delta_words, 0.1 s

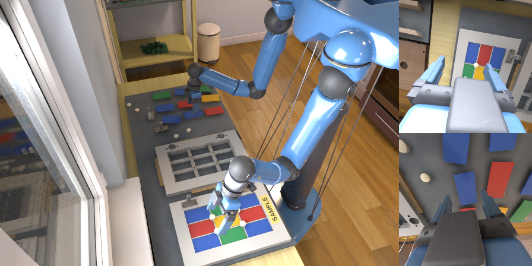R -51 1071 1221, -8 100 -1, -32 -2 95, 70. L 43 934 502, -32 92 -23, -29 14 95, 94. Base. Camera 1152, -1 72 69, 100 1 0

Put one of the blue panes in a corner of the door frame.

R left 1 down 5 away 3 cw 1 tipright 1 L right 0
